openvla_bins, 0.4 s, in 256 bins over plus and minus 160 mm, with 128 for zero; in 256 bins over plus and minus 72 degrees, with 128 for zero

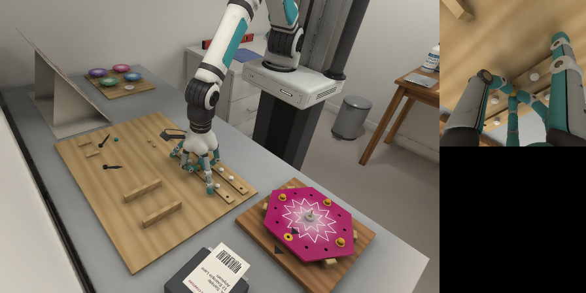R -66 67 818, -8 79 60, 76 -34 55, 10, tips 0 -12 132, 97 -32 141, 8 11 132, -7 11 132, -95 -31 142. Base. Camera 1378, 8 -79 -60

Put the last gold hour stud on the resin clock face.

158 133 93 128 128 128 0 128 128 128 126 129 129 128 128 128 128 128 128 130 129 129 128 128 128
